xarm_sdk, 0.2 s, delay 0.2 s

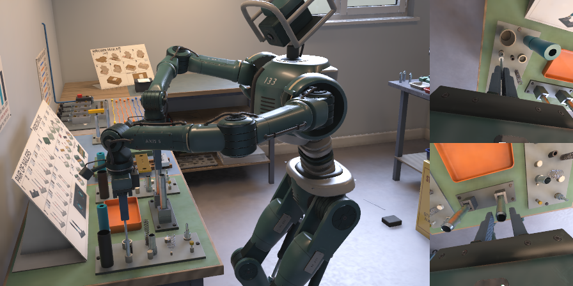R 460 -53 940, 0 0 -100, 1 -100 0, 33. L 580 254 928, 0 0 -100, 1 -100 0, 5. Base. Camera 581 1391 1498, -20 -92 -33, -98 22 -3
right.set_servo_cartesian([460.5, -52.8, 940.1, 179.8, -0.1, 0.6])
right.set_gripper_position(252)
left.set_servo_cartesian([580.4, 254.2, 928.3, -179.8, 0.1, 0.4])
left.set_gripper_position(37)
base.move(0.0, 0.0, 0.0)

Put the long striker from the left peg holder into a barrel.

right.set_servo_cartesian([493.5, -86.0, 1016.2, 179.9, 0.0, 0.7])
left.set_servo_cartesian([566.3, 230.6, 994.8, -179.9, 0.1, 0.4])
left.set_gripper_position(0)
